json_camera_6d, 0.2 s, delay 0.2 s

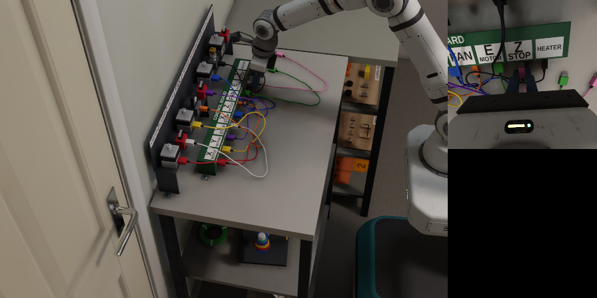R 98 -208 1927, -12 64 76, 26 -72 64, 13. Base. Camera 1314, -6 -68 -73
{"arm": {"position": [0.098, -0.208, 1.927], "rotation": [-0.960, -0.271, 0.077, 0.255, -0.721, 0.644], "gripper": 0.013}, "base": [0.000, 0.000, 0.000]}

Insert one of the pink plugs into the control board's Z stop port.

{"arm": {"position": [0.088, -0.208, 1.929], "rotation": [-0.958, -0.279, 0.068, 0.255, -0.719, 0.647], "gripper": 0.000}, "base": [0.000, 0.000, 0.000]}
